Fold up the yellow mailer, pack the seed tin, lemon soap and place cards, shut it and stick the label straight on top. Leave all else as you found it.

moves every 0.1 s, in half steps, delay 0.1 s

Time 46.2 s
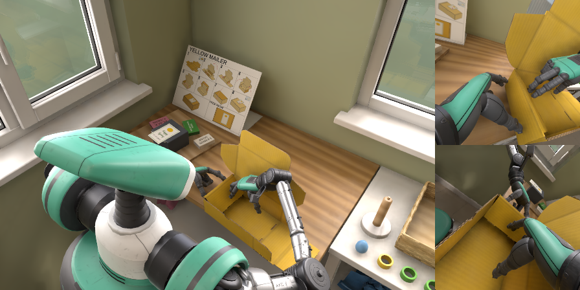C542 R519756456498600501423497563096t515488623i523604625m506607625r490540566l478539560e551714360 L494762475566553447438500422096t515512623i524394624m506394625r490460566l479461560e371710454

R472544508 L503500496
R472530516500502500500 L503500496
R474520520498500496500m500502499 Lt501500500
R476510519 L502500499t502500500
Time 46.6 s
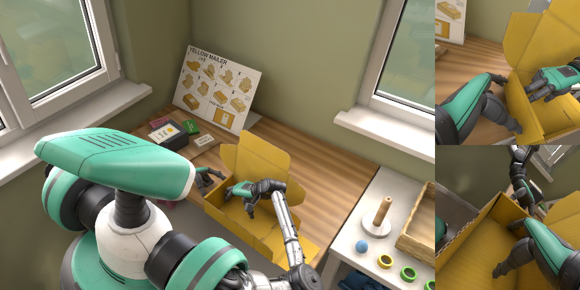C542 R514764459494600505425492565096t515488623i523604625m507604626r490540566l478539560e547719359 L495762475566553447438500422096t514513623i524394624m506394625r490460566l479461560e372710454

R475508517500500500500e492498520 L503502494
R475506517501500502500i501506498m500508498 L507502492t504499501
R479504515503498505500i501509497m500512498 L510504488
R480502513505498509500i501512496m500515497 L511506487t506498501
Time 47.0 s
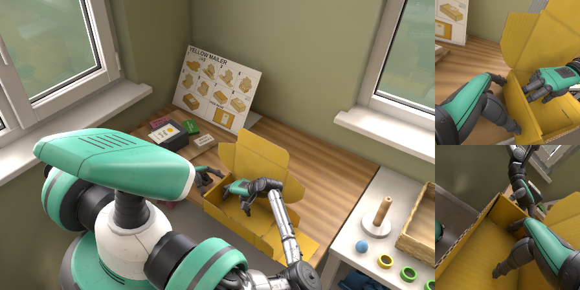C542 R512764461492599508425489565094t515488623i523597627m506596627r490540566l478539560e546719361 L494761476567554448439500421096t511513622i521393624m506394625r490460566l479461560e371710455

R482498509508498512500i501514495m500518497 L511508487t508498501i504501501
R486494507505498506500i502515495m500520496 Lt509498501i504502501
R489492506495498494500i502514494m501520495 L509504486i504502501
R491496505488498486500t501503501i501507497m501517495 L508500489t507498501
